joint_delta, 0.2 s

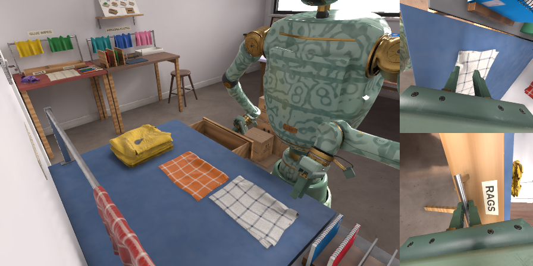R joints -2 50 -117 67 61 125 32, 48 -422 660, 91 1 -42, 42 1 91, 12. L joints 41 53 -78 139 46 -99 22, 350 172 835, 48 -9 -87, 88 1 48, 31. Torso joints 323. Base. Camera 904 426 1376, -52 -69 -50, -78 62 -4

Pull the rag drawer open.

R490494501492498503494488 L500500500500500499500500
